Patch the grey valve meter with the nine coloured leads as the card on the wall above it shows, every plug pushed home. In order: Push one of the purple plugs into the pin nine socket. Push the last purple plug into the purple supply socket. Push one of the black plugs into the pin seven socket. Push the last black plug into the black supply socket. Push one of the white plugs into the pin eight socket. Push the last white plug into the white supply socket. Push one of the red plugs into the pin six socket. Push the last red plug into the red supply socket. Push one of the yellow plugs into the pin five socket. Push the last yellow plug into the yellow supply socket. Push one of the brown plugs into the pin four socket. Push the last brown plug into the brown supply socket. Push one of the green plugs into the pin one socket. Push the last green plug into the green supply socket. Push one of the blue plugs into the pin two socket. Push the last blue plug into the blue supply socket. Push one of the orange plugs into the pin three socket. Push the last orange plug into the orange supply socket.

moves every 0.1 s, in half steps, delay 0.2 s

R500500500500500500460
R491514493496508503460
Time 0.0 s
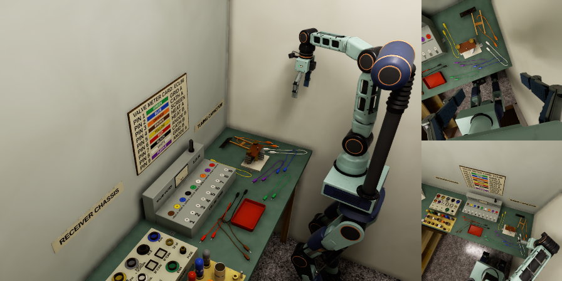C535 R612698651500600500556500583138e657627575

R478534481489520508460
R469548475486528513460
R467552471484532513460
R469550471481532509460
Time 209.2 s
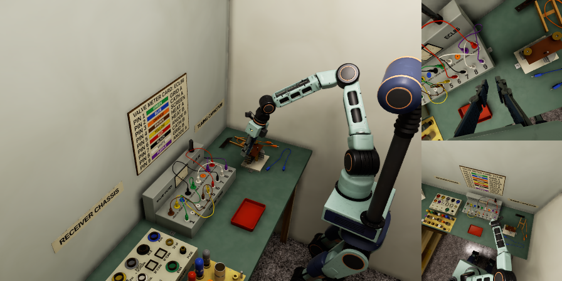C535 R546756604474596504566515574023e644653594

R584506560476522480500
R582508561476522480500
R582512563476520480500e517538529
R580520561476520480500e512546534
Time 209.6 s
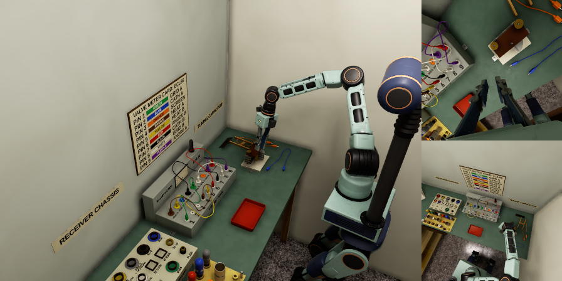C535 R567757619489599488581516556023e654660601

R577532560476520480500e507552537
R570544555476518480500e495560539
R568558551474516480500e485572541
R554574543474516480500e473584541
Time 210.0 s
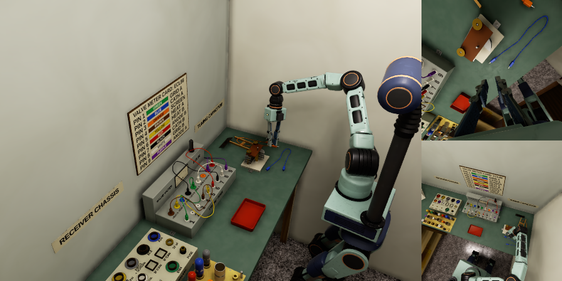C535 R582761630498596473590513543023e656668607

R542584533476514478500e462594539
R528588523478512479500
R517582515482510481500
R508564509490506488500
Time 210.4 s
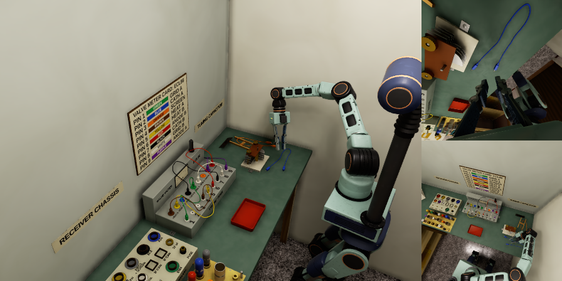C535 R596778640509587451596506528023e648692617

R503546504495502493500
R502524502
hold
hold
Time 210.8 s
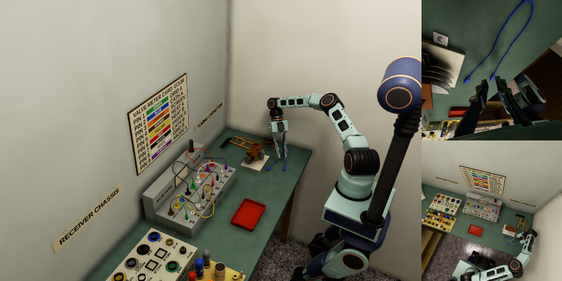C535 R598791642514581444597500524023e642703619

R500500500
hold
hold
hold
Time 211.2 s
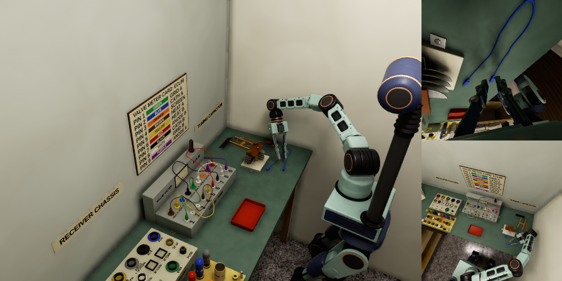C535 R598791642514582444597500524023e642702619

R502502489502516500500
R507502481502532500500
R512502476502538502500e569474498
R508506476502540502500e570476496
R508508476500538500500
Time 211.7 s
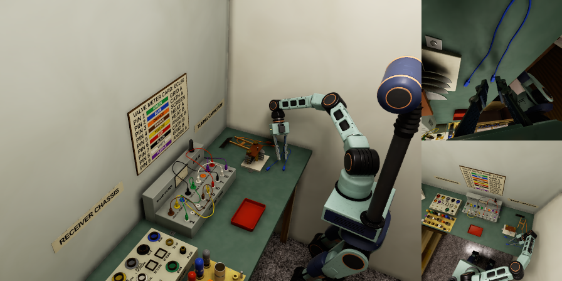C535 R598791640508582444599499513023e647699619

R508510478498538500500
R507520481496534501500
R505526485496528501500
R504530489498518500500
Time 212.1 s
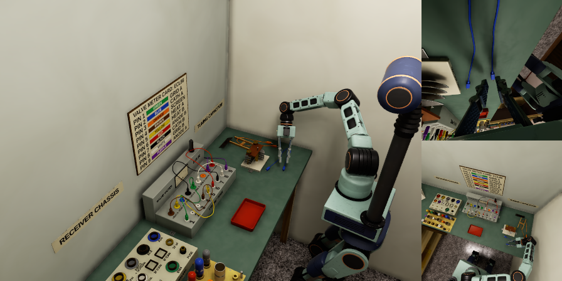C535 R600793634491583445599500484023e661694618

R503528495
R500518500
hold
hold
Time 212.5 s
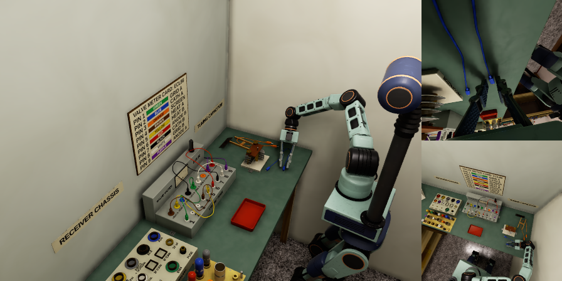C535 R601800632483582445595500470023e665696618

R500502500500498500477
hold
R500502500500500500500
hold
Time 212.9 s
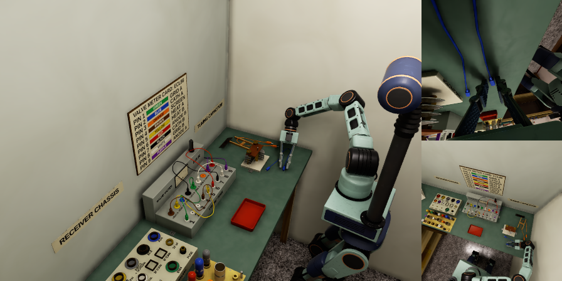C535 R601800632483582445596500471013e665697618

hold
hold
hold
hold
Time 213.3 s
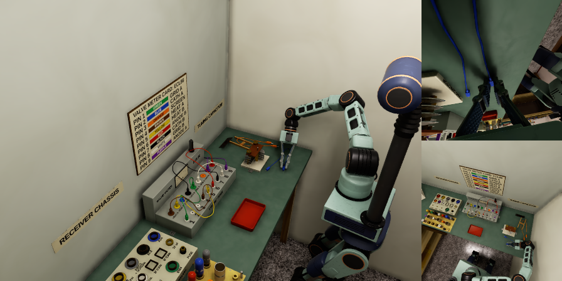C535 R601800632483582445595500470010e665697618

R500474500e509486494
R500446500502498502500e514470489
R500420500505490507500
R500408498507480515500
R500400500507474519500
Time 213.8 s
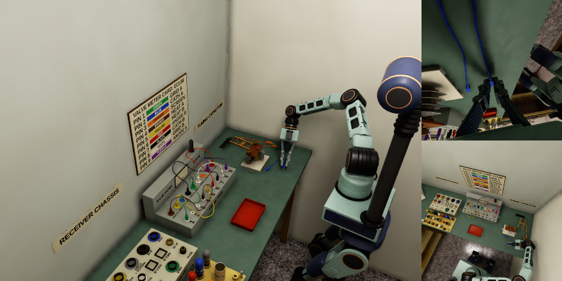C535 R601793632483583446596501472010e668690615

R502400500508472523500e526456477
R500398498508470523500e528462477
R498398498508470523500e524466477
R496398499510470523500e520464476
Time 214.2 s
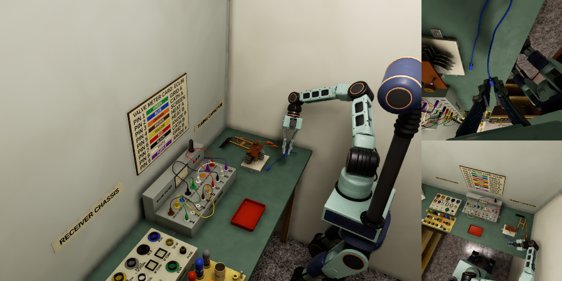C535 R601771632481584449598517491010e673679610

R495396497510472525500e518464475
R493392497512472524500e516466475
R491390495512472524500
R489392496512474524500
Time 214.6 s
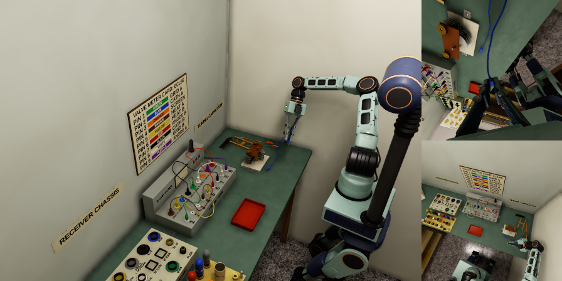C535 R600748631477584451593533515010e677671604

R487390496512474524500
R485388495514474524500e506474479
R484392493516476522500e507478481
R483390493516478522500e502478479
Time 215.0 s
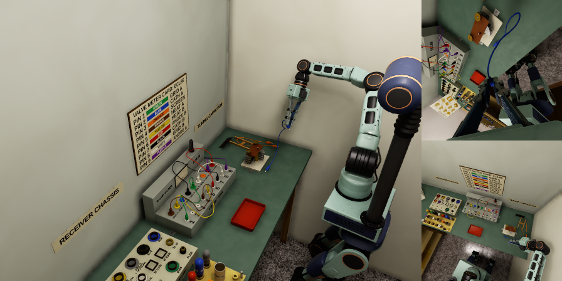C535 R598727631472585455583545534010e679665599

R481390493516480522500e496476478
R480392491516482522500e493478481
R480392489516482522500e491478483
R475396484518482519500e487476484
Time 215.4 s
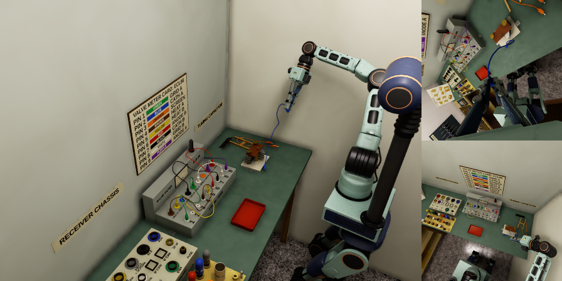C535 R594701629465585462566552555010e678658594

R468396477518482519500e482474481
R459404463518484519500e482472477
R451414452517484517500e483472474
R442430437517484515500e487474474
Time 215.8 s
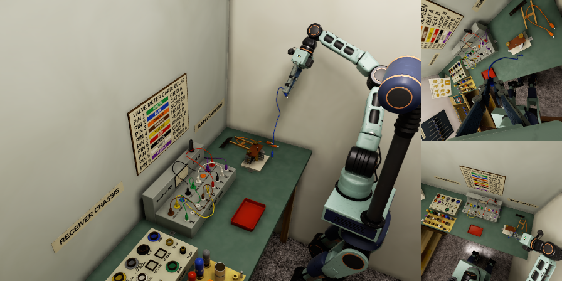C535 R588678625457584468550552570010e675653589

R437448428517484515500e493476473
R435466420517484515500e497478472
R435480416517484513500e499480474
R434494412514484512500e497484480
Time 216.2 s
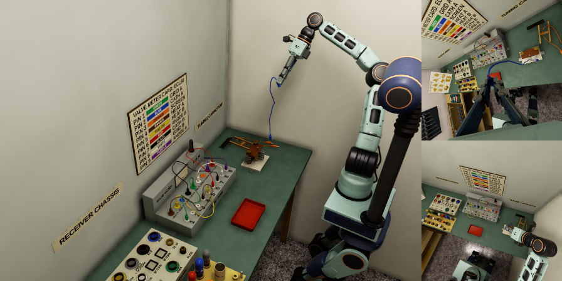C535 R577665613452584474537547580010e672648585

R434504410512482510500
R437508409510482508500
R439508405510480508500
R445510404509478507500
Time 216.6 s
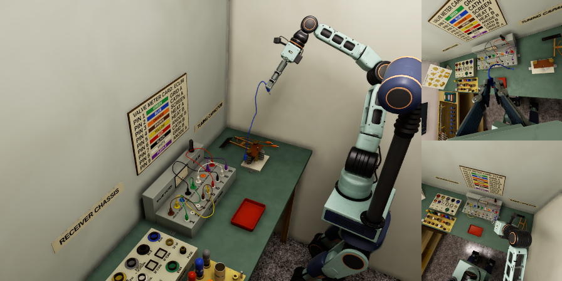C535 R562663595448582477523539589010e671644580

R448510401507478507500
R454510400505478505500
R460508399505476503500
R463510393502474502500
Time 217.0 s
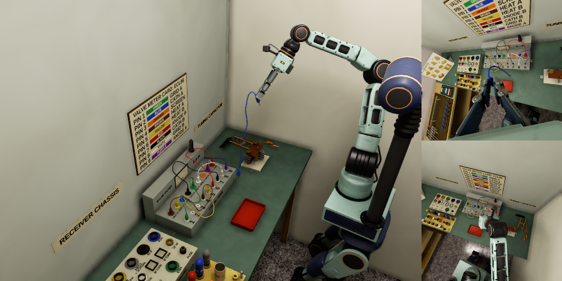C535 R548665571448582474505533594010e664641577

R467510394500476502500
R475510393498476500500
R481510392496474501500
R483510391494474501500
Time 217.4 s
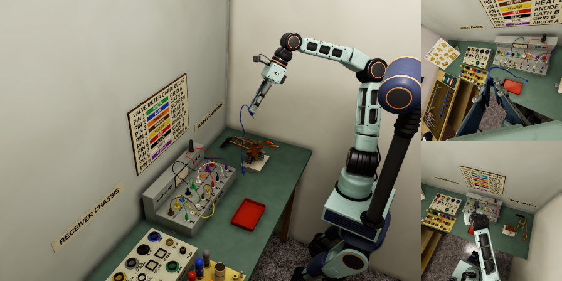C535 R541667551453582468489531594010e657639575

R485512391492476501500
R487516389492476501500
R488524395492478501500
R488536397490478502500
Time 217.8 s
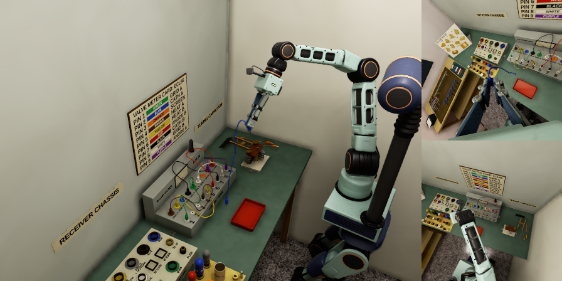C535 R536670524461580455470535589010e645638573

R489550402488480502500
R492566418489484504500
R496584432489486506500e466524528
R499598458489490506500e475530541
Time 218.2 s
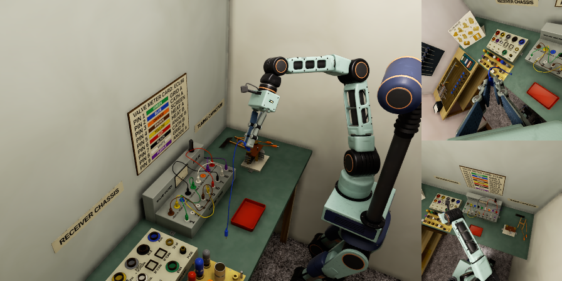C535 R534679502468577444456540580010e636639574

R499606482491494506500e480536546
R492610503491498508500e482538548
R484608515493500509500e480540546
R471604530496502511500e475540541
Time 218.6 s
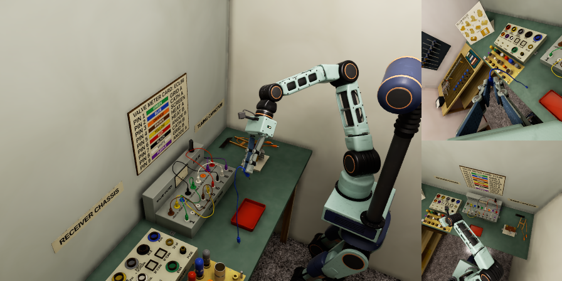C535 R533697494469572438449543575010e631644580

R456596540498506511500e471540533
R443584546498512513500
R434576552502518512500
R427566557504522513500
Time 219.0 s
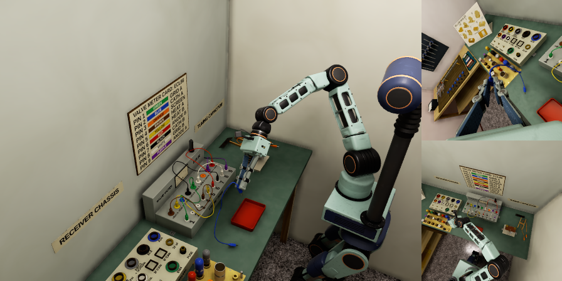C535 R526722500462566435447542574010e624656591

R421560560507524515500
R419556561511528516500
R417556561515534516500
R423554556517536515500
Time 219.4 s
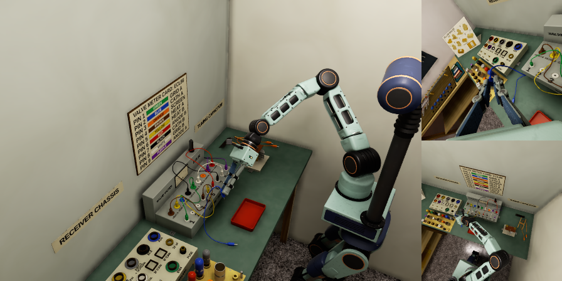C535 R512734510449563442453536581010e619658591

R430554553517536513500
R437556548519536513500
R442560543520536513500e433472370
R451562535520536511500e431492374
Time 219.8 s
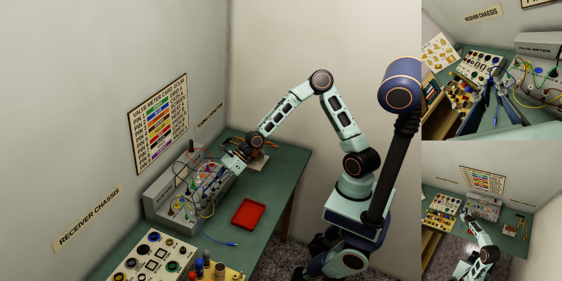C535 R496747522431562463471523593010e609652578

R459568532520536509500e428510379
R473572521521534506500e432524388
R486572513519530505500e436536404
R495556507513520504500
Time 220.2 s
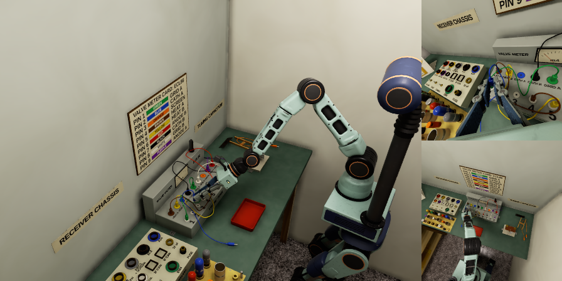C535 R485763530419559492496507600010e590653548

R499540504
R500522502
R500510500
hold
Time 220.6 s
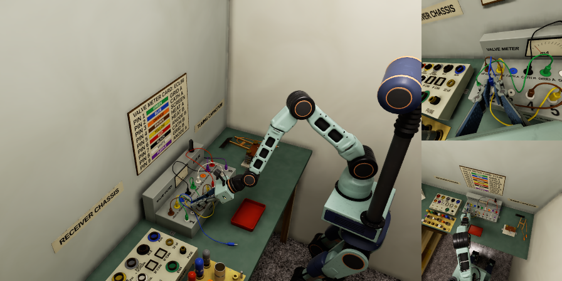C535 R484774531418557506507499600010e584658541

hold
hold
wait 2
R497508496
R499516496
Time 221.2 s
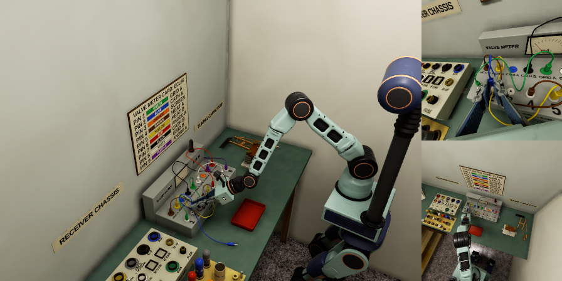C535 R484775531418557506507499600010e583659541

R509514505
R522506519
R529500525
R526500524
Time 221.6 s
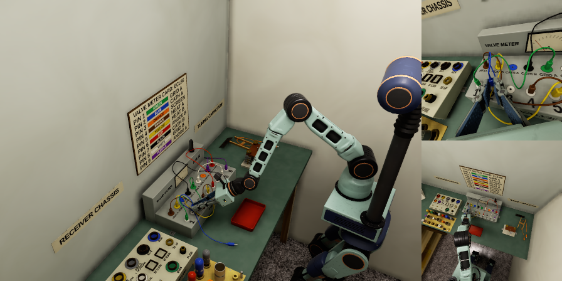C535 R485777532418557506507499600010e582660542

R517500513
R503498504
R490500492
R479500483
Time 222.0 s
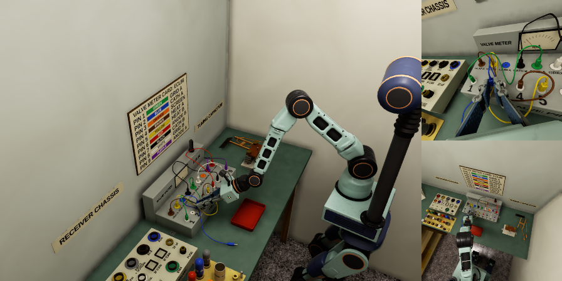C535 R489777535418557506507500600010e584659545

R476500480
R476500480
R486500488
hold
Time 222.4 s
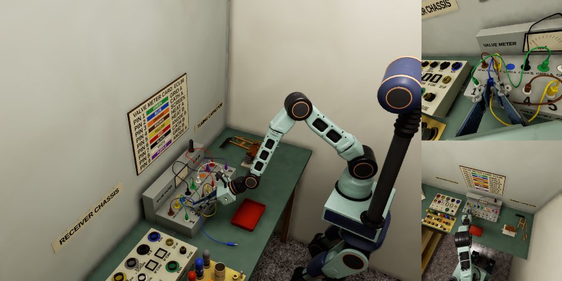C535 R485777532418557506507499600010e582660542

hold
hold
hold
R500502500503500516500
R500504500506500532500
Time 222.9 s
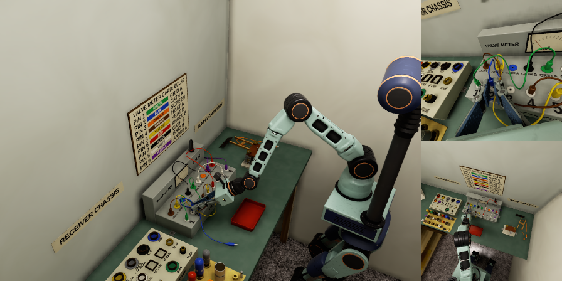C535 R484777531418557506507499600010e582660541

R502504498505500538500
R502502498504500536500
R502506500504500524500
R502512500
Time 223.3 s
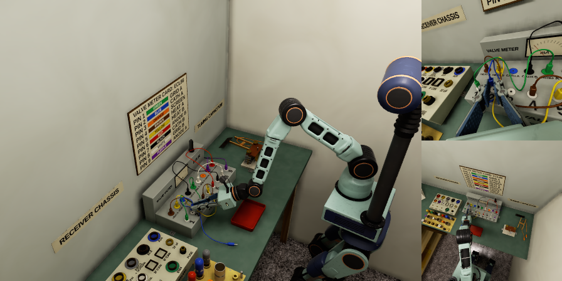C535 R484778531409542508507498600010e577667542

R500512500
R500512500
R500512500
R500514500
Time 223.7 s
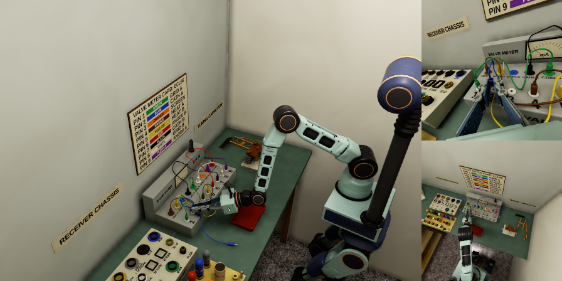C535 R484779530405532508508497600010e573674542

hold
hold
R500516500
R498520498
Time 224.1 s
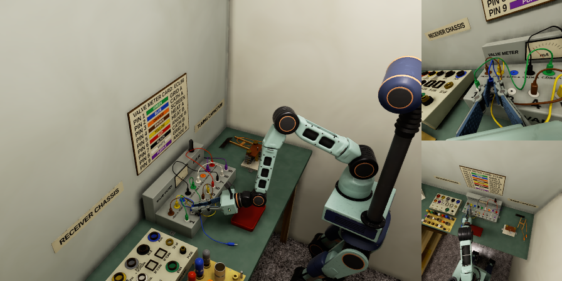C535 R484779530405530508508497600010e572675542

hold
hold
R498520500
hold
hold
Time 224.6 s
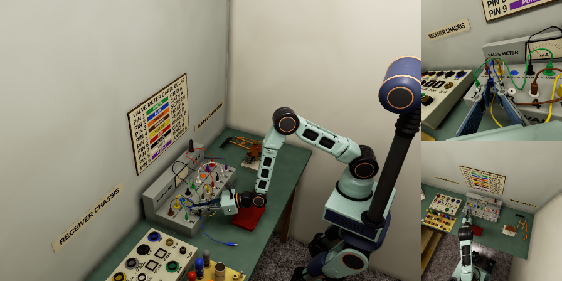C535 R484779530405529508508496600010e572676542

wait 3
R498506498
R498490498498500490500
R498480500497500480500
R498474502495500470500
R498480502493500463500
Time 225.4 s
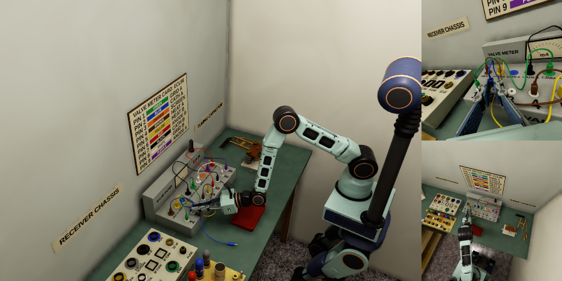C535 R484778530406534508507497600010e575670542

R498488500493500463500
R500494500496500476500
hold
hold
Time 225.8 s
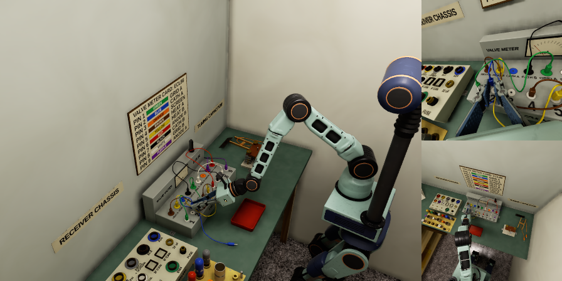C535 R483774531417556506507500600010e583659541

hold
hold
R500508500
R502516500
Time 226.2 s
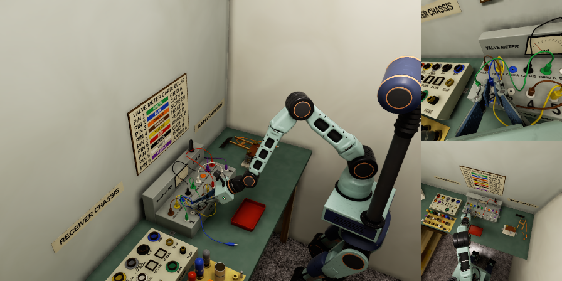C535 R484774531418558506507500600010e583659541

R500516500
R500514500
R500514500
R500512500
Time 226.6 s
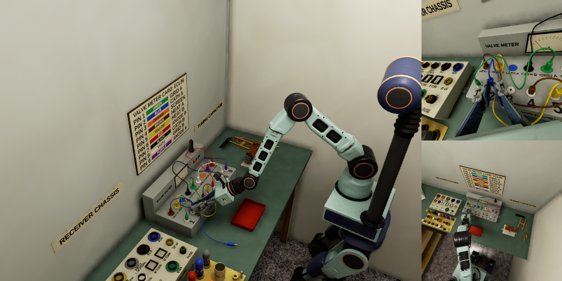C535 R484777531418557506507500600010e581661541

R500510500
R500510500
R500510500
hold
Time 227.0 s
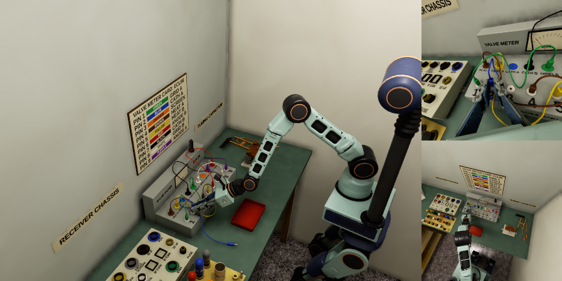C535 R484779531418557506507500600010e581662541

hold
R500518500
R500526500
R500530500
R500532500
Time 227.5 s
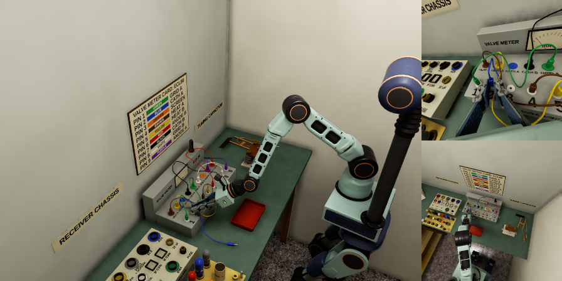C535 R484780531418556506507500600010e580663541

R500534500
R498532500
R498526500499498492500
R498524498498498490500
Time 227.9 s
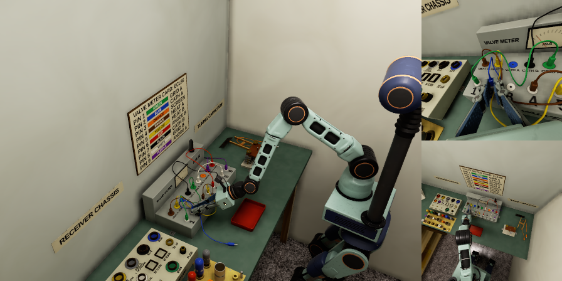C535 R484781531417555506507500600010e579665542

R498524498498500488500
R498524498498500488500
R500516498499500494500
R500508500500500498500
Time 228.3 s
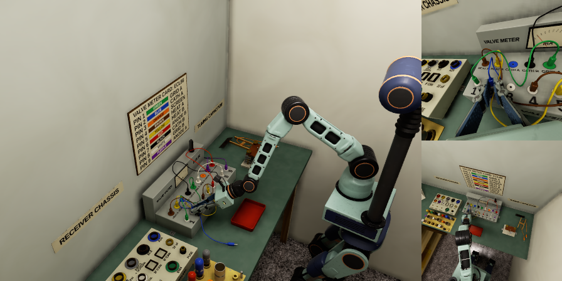C535 R484781531419558506507500600010e579664541

R502502500500500500500
R502498500
R500498500500500500500
hold
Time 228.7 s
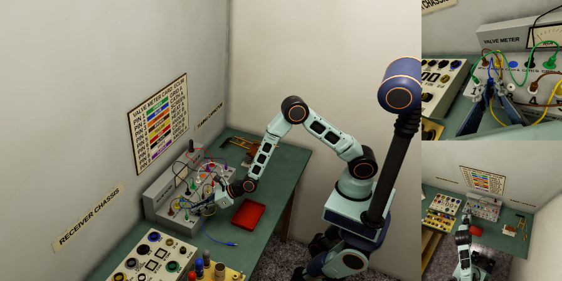C535 R484781531419558506507500600010e580663542

hold
R502498500500500502512
hold
hold
hold
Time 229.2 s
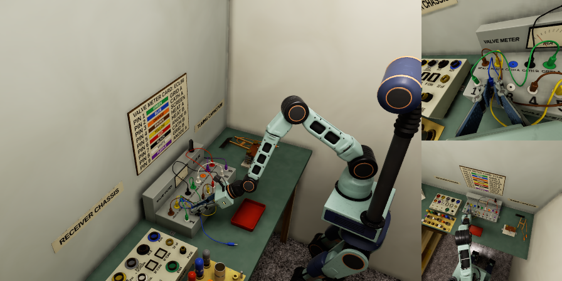C535 R484781531418557506507500600011e580663542

hold
hold
R506488499
R518468499
